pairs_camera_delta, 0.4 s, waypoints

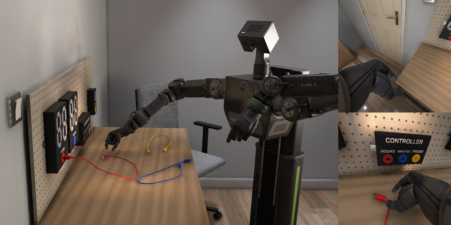R -279 167 1827, -32 90 -29, -86 -15 48, 12, tips 12 22 104, 13 57 105, 5 36 63, -8 34 56, -18 33 50. L 200 79 1242, -33 69 64, 50 -44 74, 13, tips 12 -21 104, 13 -57 105, 6 -36 62, -8 -34 55, -18 -32 50. Base. Camera 654, 3 -97 -24

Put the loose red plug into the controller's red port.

R: position x=-16 y=+35 z=-19 rotation rx=-0.4 ry=-1.2 rz=-0.2 grip=-1 index index_x=+0 index_y=+0 index_z=+0 middle middle_x=+0 middle_y=+0 middle_z=+0 ring ring_x=+0 ring_y=+0 ring_z=+0 little little_x=+0 little_y=+0 little_z=+1 | L: position x=+0 y=+0 z=+0 rotation rx=+0.1 ry=+0.0 rz=+0.0 grip=+1 thumb thumb_x=+0 thumb_y=+0 thumb_z=+1 index index_x=+0 index_y=+0 index_z=+0 ring ring_x=+0 ring_y=-1 ring_z=+0 little little_x=+0 little_y=+0 little_z=-1
